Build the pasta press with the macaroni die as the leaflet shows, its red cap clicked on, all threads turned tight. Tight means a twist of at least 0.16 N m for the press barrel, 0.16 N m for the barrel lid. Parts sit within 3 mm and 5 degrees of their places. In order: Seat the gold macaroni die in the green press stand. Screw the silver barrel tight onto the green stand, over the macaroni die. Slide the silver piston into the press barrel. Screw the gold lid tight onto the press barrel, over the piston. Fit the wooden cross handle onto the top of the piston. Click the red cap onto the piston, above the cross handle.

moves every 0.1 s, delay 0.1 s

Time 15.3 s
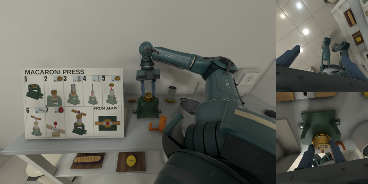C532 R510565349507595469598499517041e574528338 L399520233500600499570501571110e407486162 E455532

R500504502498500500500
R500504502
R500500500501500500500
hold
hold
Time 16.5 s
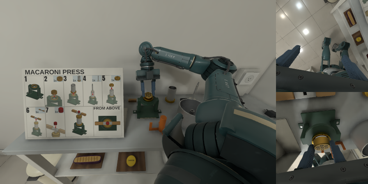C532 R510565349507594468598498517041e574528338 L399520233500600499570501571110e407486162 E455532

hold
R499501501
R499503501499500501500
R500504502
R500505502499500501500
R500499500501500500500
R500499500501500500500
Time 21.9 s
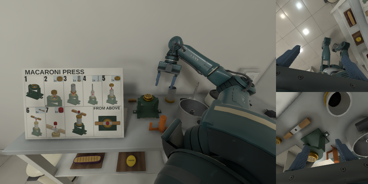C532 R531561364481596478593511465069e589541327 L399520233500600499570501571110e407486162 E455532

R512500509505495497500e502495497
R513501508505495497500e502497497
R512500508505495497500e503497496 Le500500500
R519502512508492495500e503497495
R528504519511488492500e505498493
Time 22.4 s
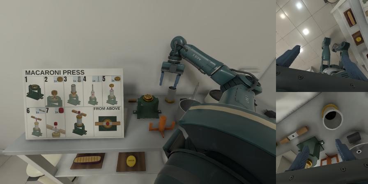C532 R538562369488598486597508475069e591539326 L399520233500600499570501571110e407486162 E455532

R527506518510489493500
R519509513506492495500
R511508507503496497500
hold
hold
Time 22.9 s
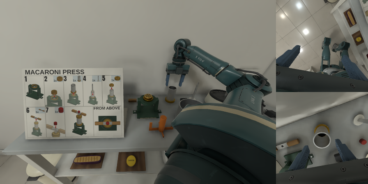C532 R550565377500600500600500493069e594538322 L399520233500600499570501571110e407486162 E455532

R500508503
R501517505
R501523504
R500525501
R500523500
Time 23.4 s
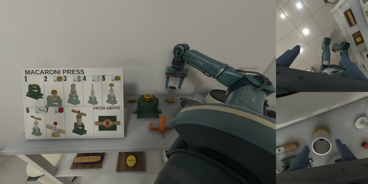C532 R551571379500600500600500493069e595538321 L399520233500600499570501571110e407486162 E455532

R500517500
R500509500
R500503500
hold
hold
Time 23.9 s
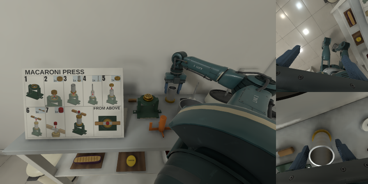C532 R551579378500600500600500493069e596538320 L399520233500600499570501571110e407486162 E455532

R500500500500500500460
R500500500500500500460
R500500500500500500460
R500500500500500500460
R501500500500500500490
R500500500500500500490
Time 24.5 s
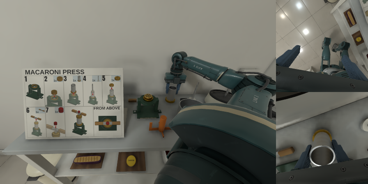C532 R551579379500600500600500493051e596538320 L399520233500600499570501571110e407486162 E455532

R500494500500498500490
R500484500500494500500
R498469499500488500500
R495455496500482500500
R494457495501481500500
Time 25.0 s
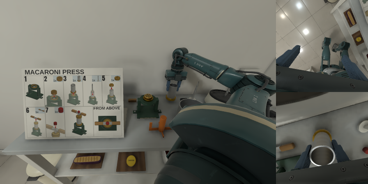C532 R551572378500600500600500503051e595538321 L399520233500600499570501571110e407486162 E455532

R493471495501486500500e493497507
R493482495500490500500e497490503 Le499500500
R493485495500491500500e497487501
R493484495500491500500e497487501
R493483495500491500500e498485499
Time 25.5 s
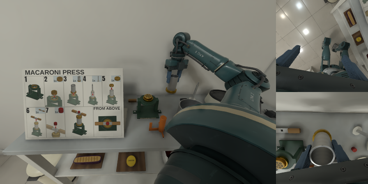C532 R547558376501600500596499528051e592535324 L399520233500600499570501571110e407486162 E455532

R490483493500490500500e497484500
R479482487500485500500e495485502
R469480480501480501500e494476500
R463482475501477500500e494460492
R454488469500475500500e489454492
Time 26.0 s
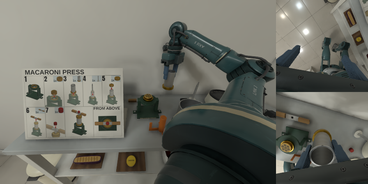C532 R540550370501600500587499550051e590525324 L399520233500600499570501571110e407486162 E455532

R449494466500474500500e484462497
R451499467500473500500e481472502
R459503473500477501500e483483506
R472506482500486501500
R485506490500493501500
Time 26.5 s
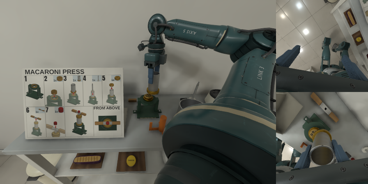C532 R513547352501600501551499586051e581506324 L399520233500600499570501571110e407486162 E455532

R495503496
R499499499
hold
hold
R500502500
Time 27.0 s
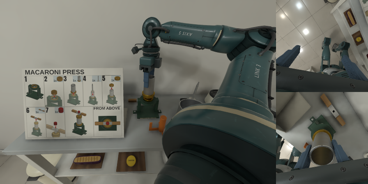C532 R509549349500600501545499589051e579505325 L399520233500600499570501571110e407486162 E455532

R500506500500500501500
R501508500
R501507500
R500504500500503500500
R500503500500507500500
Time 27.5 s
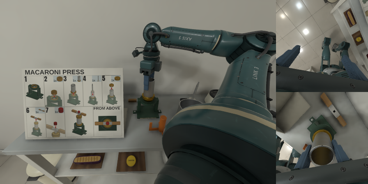C532 R509552349499600500545500589051e580508326 L399520233500600499570501571110e407486162 E455532

R500503500500513500500
R500502500500520500500
R500500500499528500500
R500499500500535500500
R500499500500542500500
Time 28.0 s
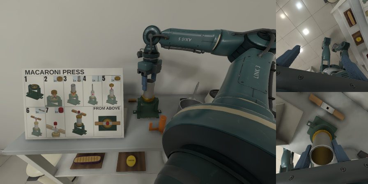C532 R509554350499600500576500565051e580507325 L399520233500600499570501571110e407486162 E455532

R501499500499547500500
R501499500499550500500
R501499500499552500500e496482488
R501499499499552501500
R501499499499551501500e494480486
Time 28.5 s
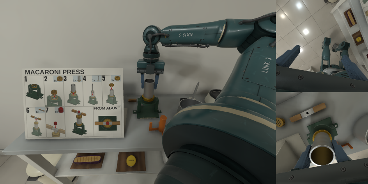C532 R510554350500600500599500488051e579499320 L399520233500600499570501571110e407486162 E455532

R500499499499551501500
R500499499499549501500
R500499499499537501500
R500499499500524501500e499496496
R500499500500518501500e502502501
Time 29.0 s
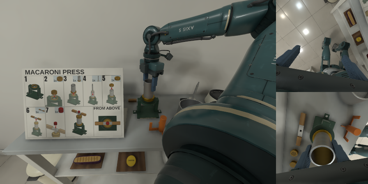C532 R510554350500600500549500413051e575489313 L399520233500600499570501571110e407486162 E455532

R500499500500517501500
R500499500500517501500
R500499499499519501500e502502500
R500499499499532501500e503504501
R500499499499543501500e502502500
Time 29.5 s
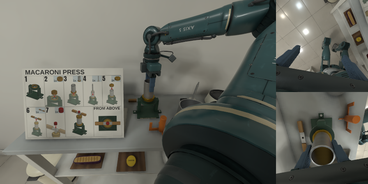C532 R510555349500600500520500402051e575488312 L399520233500600499570501571110e407486162 E455532

R500499499499536501500
R500499499499523501500e501501500
R500499499499518501500e504506504
R500499499499517501500
R500499499499517501500
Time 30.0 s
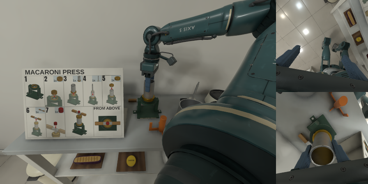C532 R510555349499600500460500408051e576488312 L399520233500600499570501571110e407486162 E455532

R500499499499517501500e501501500
R500499499499517501500e504506503
R500499500499517501500e502504502
R500499500499517501500e502504502
R500499499499517501500e503505503
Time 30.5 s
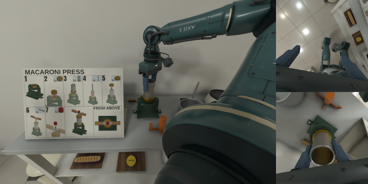C532 R510554349499600500435500424051e575488312 L399520233500600499570501571110e407486162 E455532

R500499499499517501500
R500499499499519501500e500499499
R499499499499532501500e500500500
R499499499499543501500e502503502
R499499499499536501500
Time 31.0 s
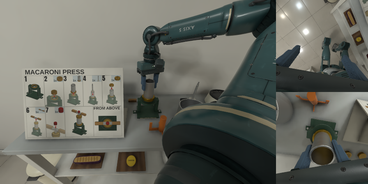C532 R510554349500600500409500458051e575488312 L399520233500600499570501571110e407486162 E455532

R499499500499524501500e500498498
R500499500499518501500e502503501
R500499500499517502500e504506503
R500499500499517502500
R499499500499517502500e500498498
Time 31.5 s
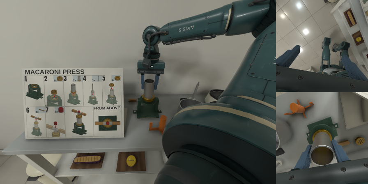C532 R510554349500600500401500510051e575488312 L399520233500600499570501571110e407486162 E455532

R500499500499498500500
hold
hold
hold
hold
R500499500500513500500e501502501
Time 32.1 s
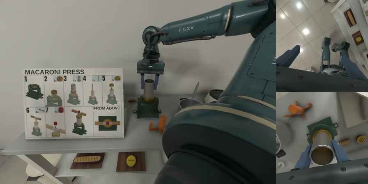C532 R510555349500600500401500512051e575488313 L399520233500600499570501571110e407486162 E455532

R500499499500528500500e501501500
R499499500500540500500e499499499
R499499500500548500500e499499500
R499499500500551500500e500500500
R499499500500552500500e499498499
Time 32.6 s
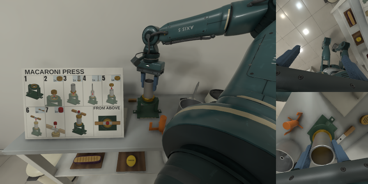C532 R510554349500600500423500564051e575488313 L399520233500600499570501571110e407486162 E455532

R500499500500552500500e499497498
R500499500500551500500
R500499500501543500500e491486489
R500499500501533500500
R500499500501518500500
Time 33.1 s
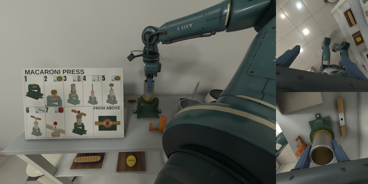C532 R509555349500600500500500600051e572485310 L399520233500600499570501571110e407486162 E455532

R500498499501506500500
hold
hold
R500500499501498500510
R500500499501495500500
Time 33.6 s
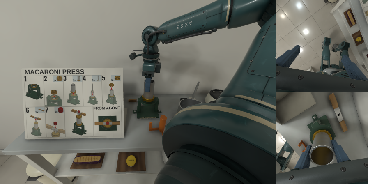C532 R509555349500600500523500597051e571483309 L399520233500600499570501571110e407486162 E455532

R500500500501480500500
R500500501500464500500
R500500500500454499500
R500500500500450499500
R501501500500449500500
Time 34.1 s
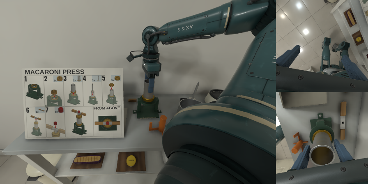C532 R509554349500600501475499597061e575488313 L399520233500600499570501571110e407486162 E455532

R501501500500449500500
R500500500500449499500e507522515
R500500500500448499500
R500500500500448499500
R500500500500449500500
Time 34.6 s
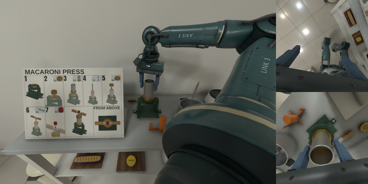C532 R509554349500600501405500532061e579500321 L399520233500600499570501571110e407486162 E455532

R500500500499449500500
R501501500500449499500
R500500500500449499500
R500500500500448500500
R500500500500448500500
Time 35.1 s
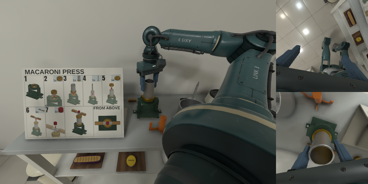C532 R510554349500600501421501439061e580508326 L399520233500600499570501571110e407486162 E455532

R500500500500449500500
R500500500500449499500
R500500500500448499500
R500500499499448499500
R500500499499449500500
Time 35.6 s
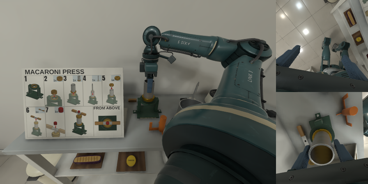C532 R510554349500600501508501400061e581513328 L399520233500600499570501571110e407486162 E455532

R500501500500449500500
R500500500500448500500
R500500500499448499500
R500500500500449499500e499507504
R500500500500449500500
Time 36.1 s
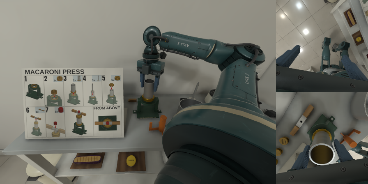C532 R510554349500600500582500443061e580516330 L399520233500600499570501571110e407486162 E455532

R500500500500448500500
R500500500500448500500
R500500500500450499500
R500500500500456499500
R500500500499465500460
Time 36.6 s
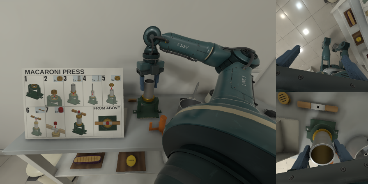C532 R510555349500600501589500546061e580519331 L399520233500600499570501571110e407486162 E455532

R501500500499480500460
R500500500500497500460
R499500499500516500460
R499500500501532500490
R499500500501544500490e500499500
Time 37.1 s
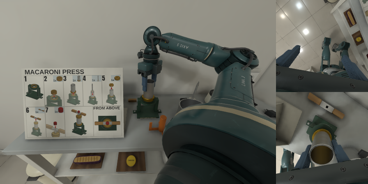C532 R510555349500600500576500565051e580519331 L399520233500600499570501571110e407486162 E455532

R499500500501551500490
R500500500501554500500
R500500500501555500500
R500500500501554500500
R500500500501553500500
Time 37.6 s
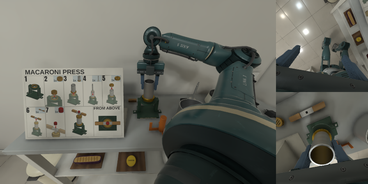C532 R510555349500600500597500477051e581518331 L399520233500600499570501571110e407486162 E455532

R500500500501553500500e501497498
R500500500501553500500
R500500500501553500500
R500500500501553500500
R500500499501553500500
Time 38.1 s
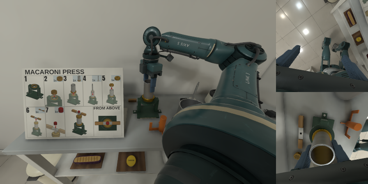C532 R510555349500600500541500409051e581515329 L399520233500600499570501571110e407486162 E455532

R500500499501553500500e501495497
R500500499501553500500
R500500499501553500500
R500500499501553500500
R500500499501553500500
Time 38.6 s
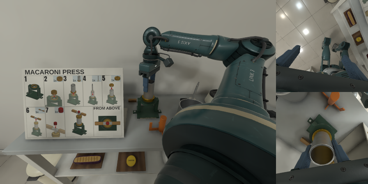C532 R510555349500600500444500417051e581511327 L399520233500600499570501571110e407486162 E455532

R500500499501553500500e500489493
R500500499501553500500
R500500499501553500500
R500500499501553500500
R500500499501553500500e496483489
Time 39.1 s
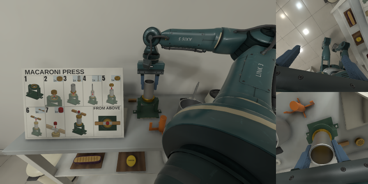C532 R510555349500600500401500515051e580504323 L399520233500600499570501571110e407486162 E455532

R500500499501553500500
R500500499501553500500
R499500499501553500500
R499500499501553500500
R499500499501552500500e489479486
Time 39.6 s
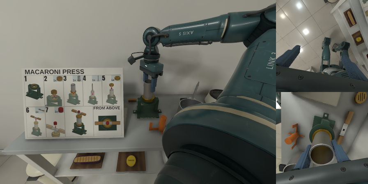C532 R510555349500600500461500592051e577493316 L399520233500600499570501571110e407486162 E455532

R499499499501544500500
R499499499501533500510
R499499499501517500500
R500500500501501499500
R500501501500483499500
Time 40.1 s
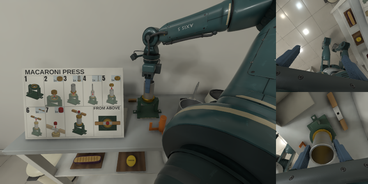C532 R510555349500600500530500595061e573484310 L399520233500600499570501571110e407486162 E455532

R500500500500468500500
R500500500500460500500
R500500500500456500500
R500500500500455499500
R500500500500456499500e508520514
